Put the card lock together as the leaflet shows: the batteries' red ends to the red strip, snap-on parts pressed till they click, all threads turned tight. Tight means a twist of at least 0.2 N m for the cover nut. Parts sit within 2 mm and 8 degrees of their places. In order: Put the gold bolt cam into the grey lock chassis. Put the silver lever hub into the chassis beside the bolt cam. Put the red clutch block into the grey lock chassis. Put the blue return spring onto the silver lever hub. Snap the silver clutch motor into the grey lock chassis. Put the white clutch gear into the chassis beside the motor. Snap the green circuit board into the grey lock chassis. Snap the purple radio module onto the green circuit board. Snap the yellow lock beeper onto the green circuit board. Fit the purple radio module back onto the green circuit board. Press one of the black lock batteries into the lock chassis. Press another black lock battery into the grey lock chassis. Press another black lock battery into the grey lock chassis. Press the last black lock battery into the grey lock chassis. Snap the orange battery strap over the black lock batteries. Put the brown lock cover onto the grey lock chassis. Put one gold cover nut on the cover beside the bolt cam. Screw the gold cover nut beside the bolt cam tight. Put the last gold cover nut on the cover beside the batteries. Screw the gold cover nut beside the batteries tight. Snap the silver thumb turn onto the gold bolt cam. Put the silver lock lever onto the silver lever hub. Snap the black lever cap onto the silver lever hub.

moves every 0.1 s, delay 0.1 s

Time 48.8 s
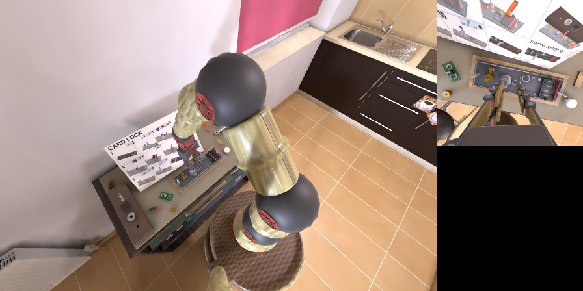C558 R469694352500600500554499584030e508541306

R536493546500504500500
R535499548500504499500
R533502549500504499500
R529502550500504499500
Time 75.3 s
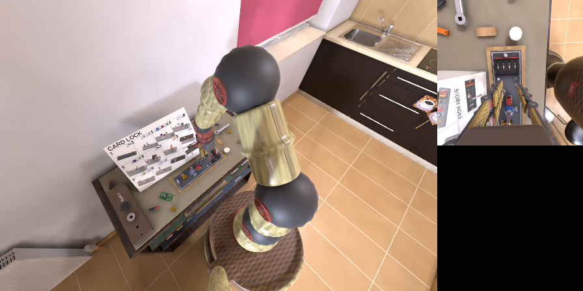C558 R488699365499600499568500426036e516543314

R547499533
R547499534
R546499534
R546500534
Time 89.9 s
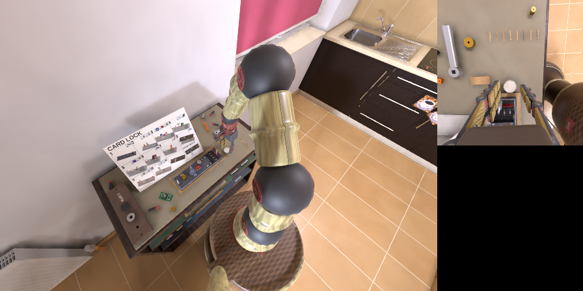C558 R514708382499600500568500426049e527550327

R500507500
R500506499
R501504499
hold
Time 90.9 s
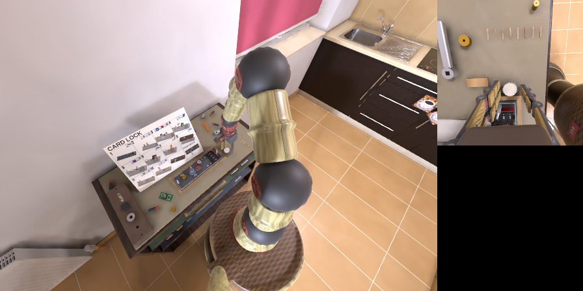C558 R515712382499600500568500426049e526552330

hold
hold
hold
hold
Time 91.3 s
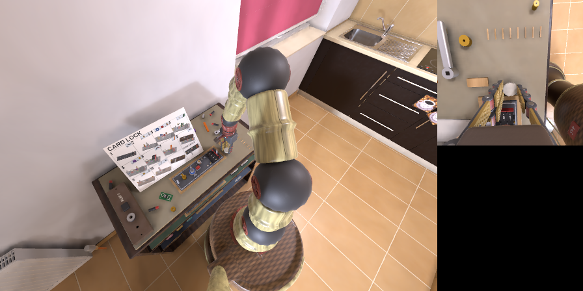C558 R515712382499600500568500426032e526552330

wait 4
R500499499500500500490
hold
hold
hold
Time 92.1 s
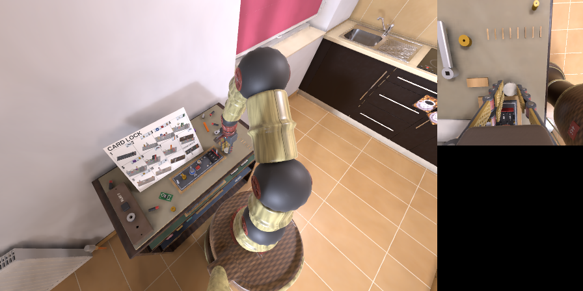C558 R514712382500600500568500426031e526552330

hold
hold
R500488497
R499477492
R493467481
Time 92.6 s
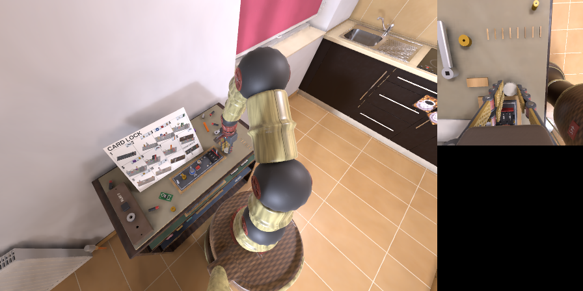C558 R514711382500600500568500426031e526551329

R484467470
R469475468
R456485472
R448494478
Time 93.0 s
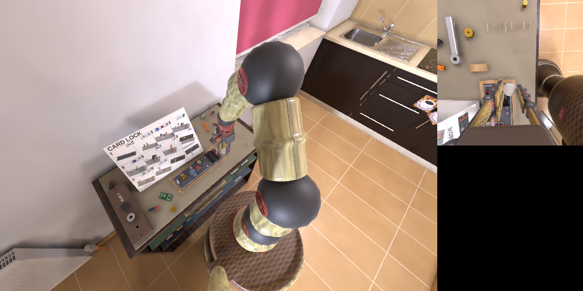C558 R508699373500600501568501426031e525543316

R446497482
R446499482
R447500482
R451505484
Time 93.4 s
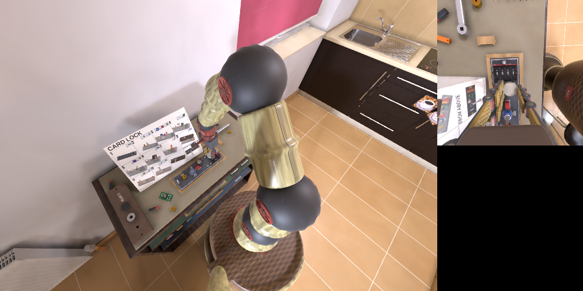C558 R488698364501600500568500426031e516542311

R458509487
R473512492
R488513496
R498509499
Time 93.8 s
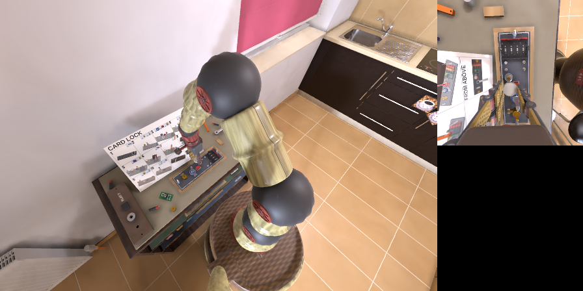C558 R471701359501600500568500426031e508545312

R501504500
R501500500
hold
hold
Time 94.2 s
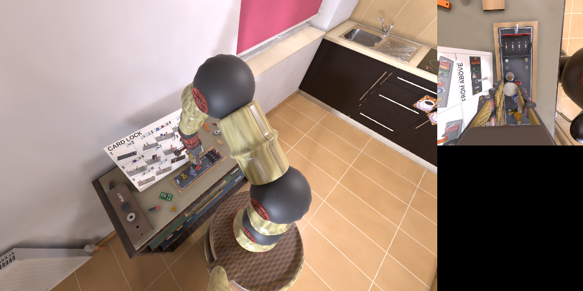C558 R470704359499600500567500426031e506547313

hold
hold
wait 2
R503498500
hold
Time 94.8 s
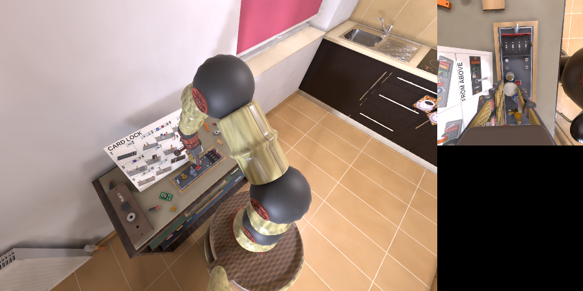C558 R470704359500600500568500426031e506547314

hold
hold
R501500499
R501502499
R501504500
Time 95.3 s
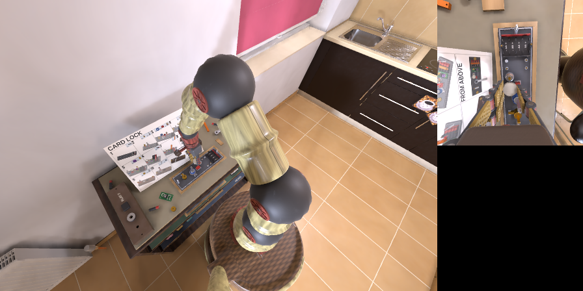C558 R470704359500600500568500426031e506547314

R501505500
R501506500
R501505499
hold
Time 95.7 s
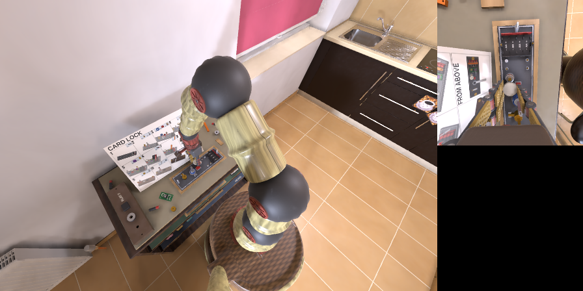C558 R470707359500600500568500426031e505548315

hold
hold
R502503500
R501506500
R501507500
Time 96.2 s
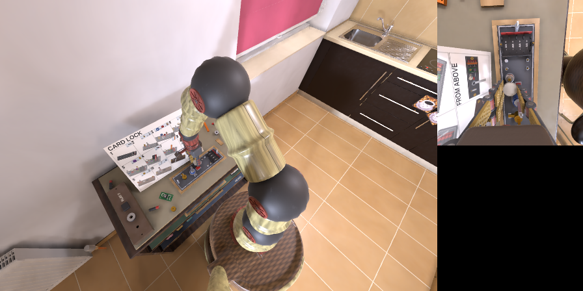C558 R470708359500600500568500426031e504549316

R501504500
hold
hold
R502501499500500500510
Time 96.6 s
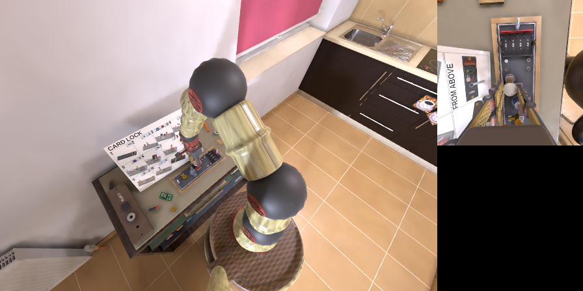C558 R470710359500600500568500426031e503550317

R502501499500500500506
hold
hold
hold
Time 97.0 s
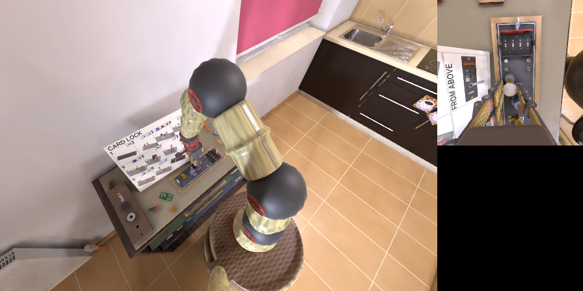C558 R470710359500600500568500426033e503550317

hold
R501492499500499500500
R501480499500498500500
R497465496500495500500
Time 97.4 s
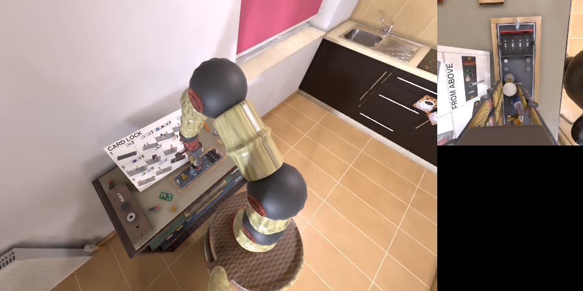C558 R470709358500600500568500427037e504550317

R493452489500491500500
R484455478500488500500
R474470466500487500500
R466490458499487500500
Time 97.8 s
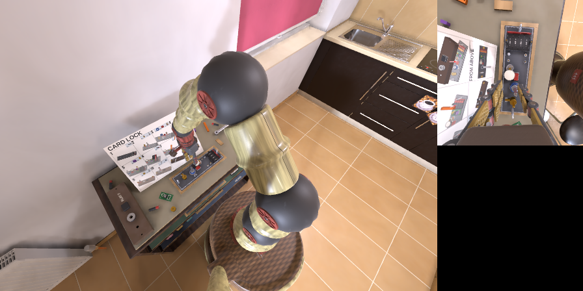C558 R465692353500600500577500436037e509541306

R463503455499487500500
R463510455499487500500
R464512454499486501500
R464512454499486501500
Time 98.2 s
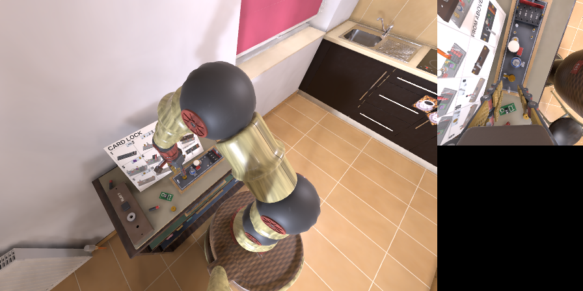C558 R451694335501600500587499451037e504541298

R465514454499487501500
R468519458499487501500
R473525464499488501500
R480527474499490501500
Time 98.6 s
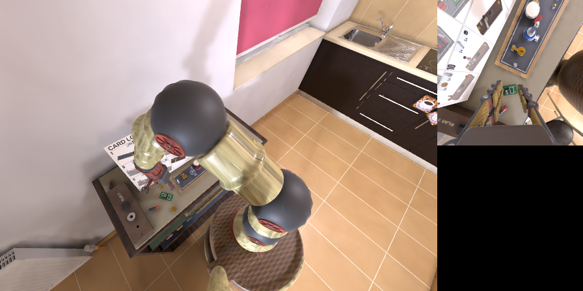C558 R438701318501600500595499468037e494544294

R490525486499493501500
R497517494499495501500
hold
R501500499500500501500
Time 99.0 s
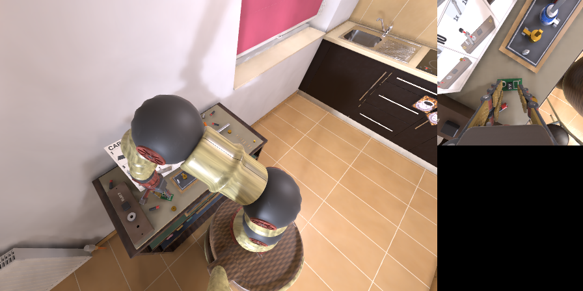C558 R434710313501600500597499477037e485550293

hold
hold
hold
hold
R502502500
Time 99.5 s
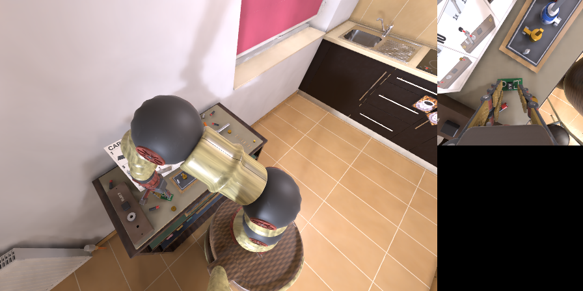C558 R433710313500600500597500477037e484551294

R502505500500500501500
R502507500
R501507500
R501506500
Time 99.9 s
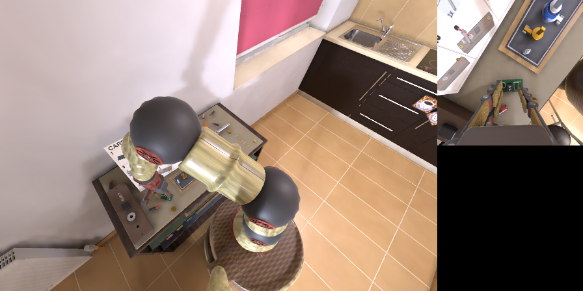C558 R434712313500600500597500477037e483552294

R501504499
hold
hold
hold
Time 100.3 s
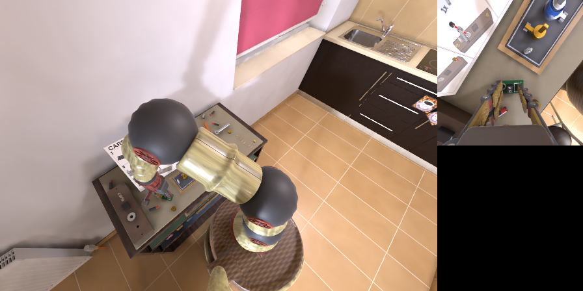C558 R434714313499600500597500477037e482553295

R501499500500500500470
hold
hold
hold
hold
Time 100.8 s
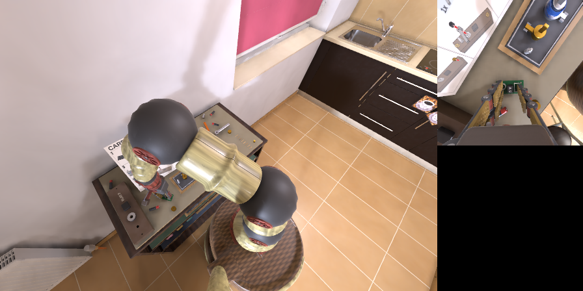C558 R434715313500600500597500477032e482553295

hold
hold
hold
hold
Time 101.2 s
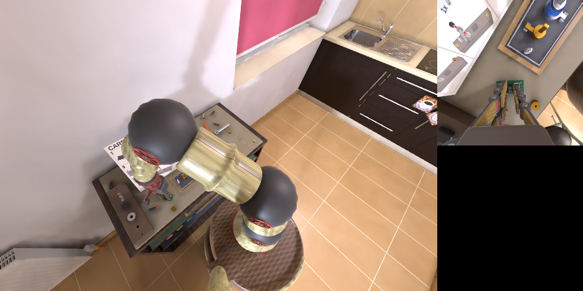C558 R434714313500600500597500477014e482553295

hold
hold
hold
R502487500500501500500
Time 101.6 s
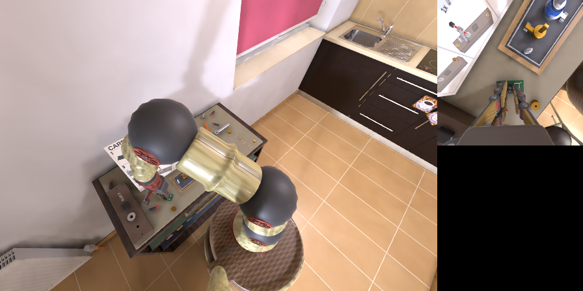C558 R434714313500600500597500477013e482553295

R504475502500503500500
R510462509500506500500
R520458517500509500500
R527463527500510500500
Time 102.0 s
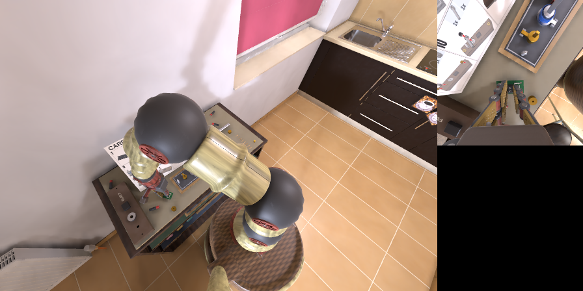C558 R435707314500600500596500473013e488548293

R535473533500510499500
R539483537500510498500
R539487539501511499500
R541490539501511499500
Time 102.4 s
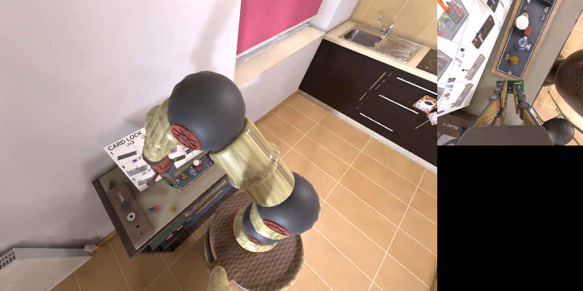C558 R447695327499600499592501460013e501541295

R541489539501510499500
R541489539501510499500
R541490539501511499500
R542492539500511499500
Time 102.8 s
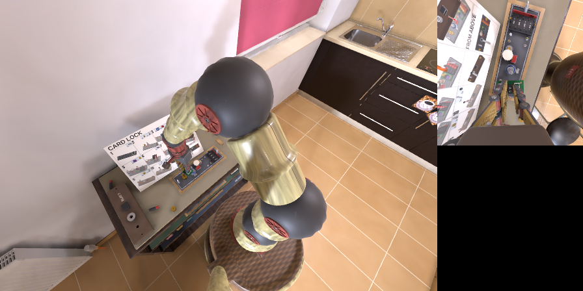C558 R460691341499600499586500448013e510539299

R541495539500510499500
R538507537501510499500
R533521532501510499500
R523534522501510499500
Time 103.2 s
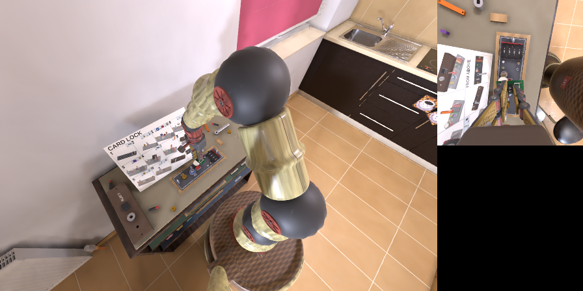C558 R477690358499600499576500435013e516539305

R514539512501509499500
R506533505501506499500
R503522501
R501510499
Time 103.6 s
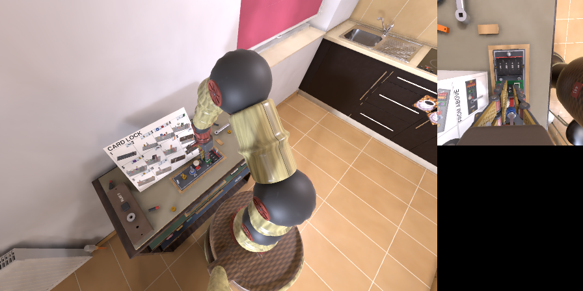C558 R484704364500600499567499426013e513546316

R501504498
hold
hold
hold
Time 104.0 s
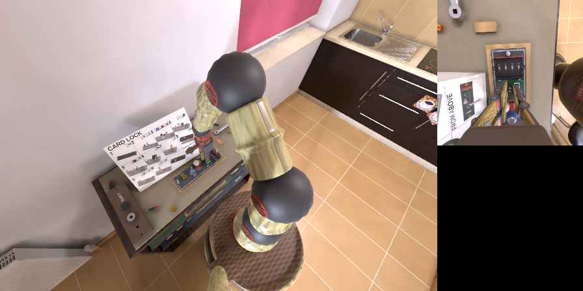C558 R484707364500600500567500426013e512548318

hold
R502500500
R502502500
R501504500
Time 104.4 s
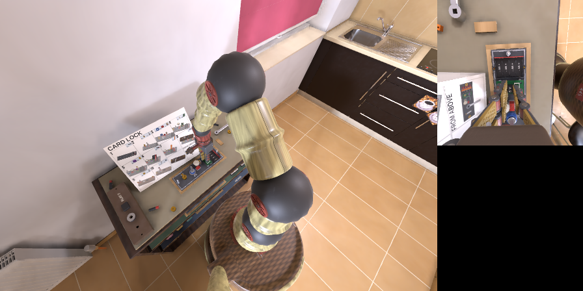C558 R484707364500600499567500426013e512548318

R501506500
R501506499
R501505499
hold
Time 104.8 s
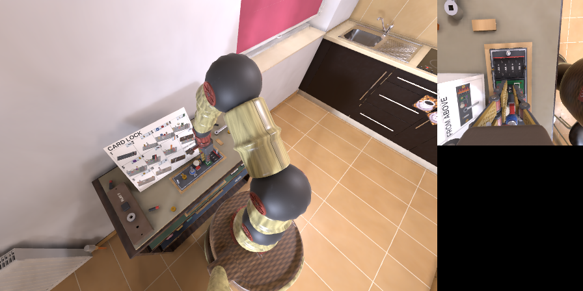C558 R484710364500600499567499426013e511550320

hold
hold
R502503499
R501508500
R501511499
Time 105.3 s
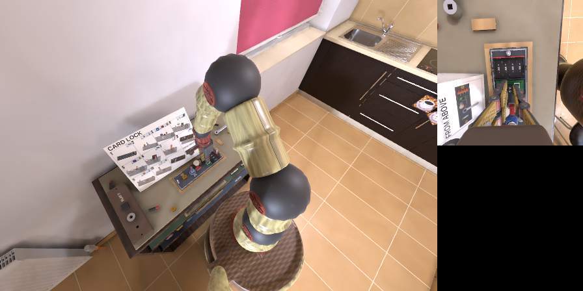C558 R484711364500600500567500426013e510550320

R501514499
R501514500
hold
hold
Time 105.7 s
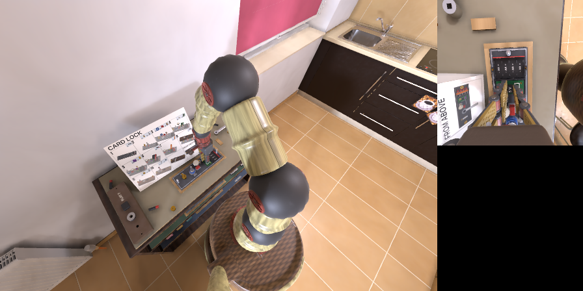C558 R483712366500600500567500426013e508551323

hold
R501513499
R501514499
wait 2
R502508500
R502503500
R502501500
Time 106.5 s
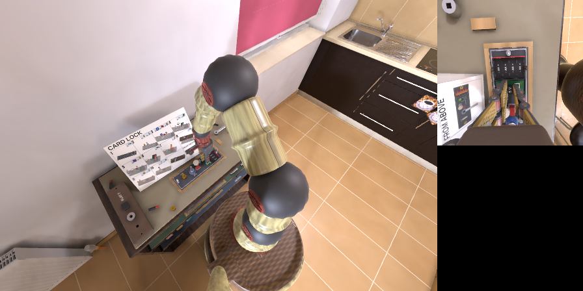C558 R483712366500600500567500426013e509551323

R501499500
R501498500
R501497500
hold
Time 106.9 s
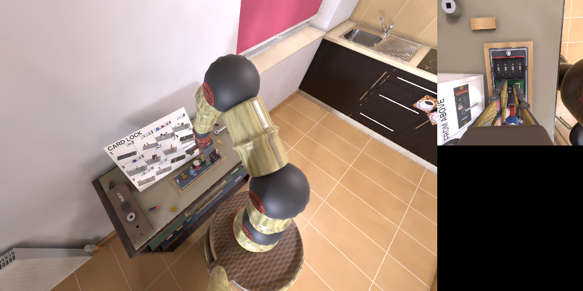C558 R484711365500600499567499426013e510551321

hold
R501496500500500500510
R501496500500500500506
hold
hold
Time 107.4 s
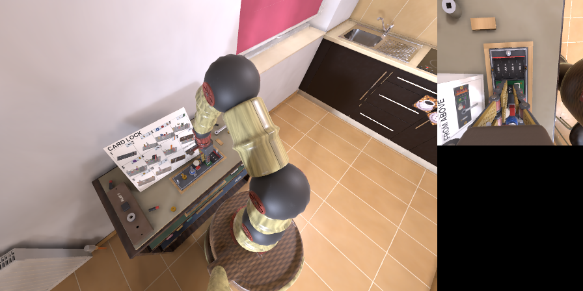C558 R484712364500600499567499426013e510550320

R502498499
hold
R502496499
R501489500
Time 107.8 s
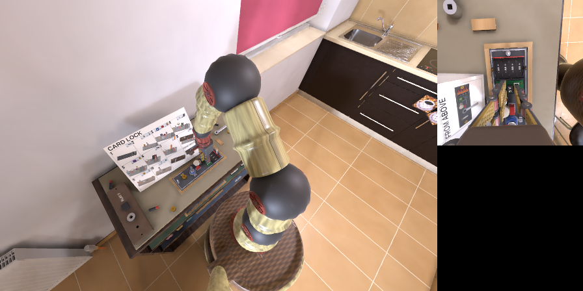C558 R484711364500600499567499426019e510550320

R501487500
R501492499
hold
hold
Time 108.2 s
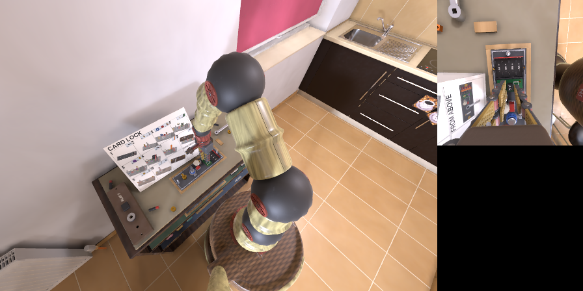C558 R484708364500600500567500426019e511548318

hold
R501486500500501500517
R502471500
R501454501501502500500
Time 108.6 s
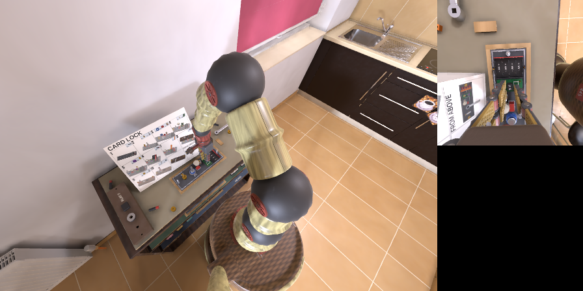C558 R484708364500600499567499426019e512548317

R501445501500503500500
R500439503500503500500
R499439506499503500500
R498440509499503500500
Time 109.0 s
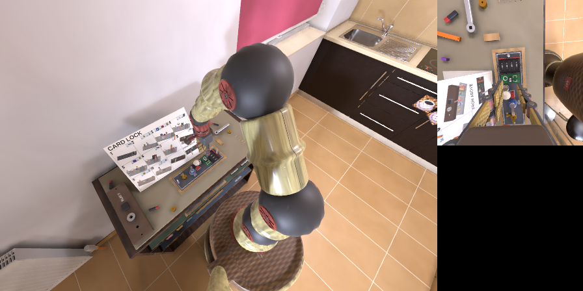C558 R484686365500600500564500424036e519538305

R497440512499503500500
R496441517500503500500
R494445522500503500500
R490455534500504500500
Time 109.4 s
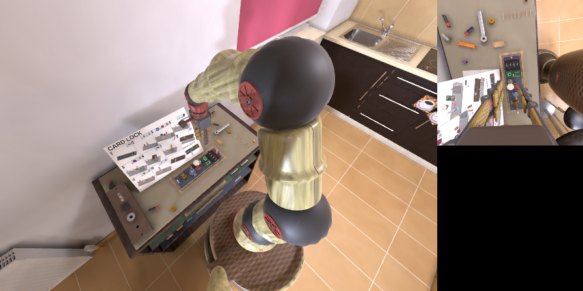C558 R482663370500600500561500421036e524532296

R486467544499504499500
R483479552499503499500
R482485556500503500500
R482488556500503500500
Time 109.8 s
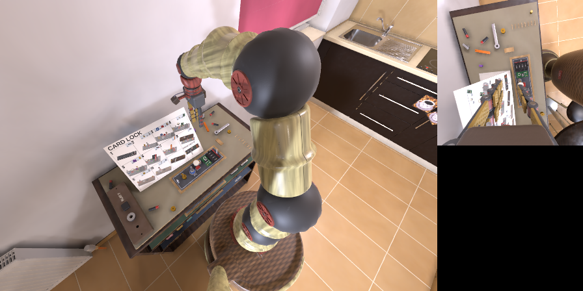C558 R476648386500600499558499418036e521533304

R483489554501503501500
R483499552501503501500
R485513548501503500500
R488532538501503500500
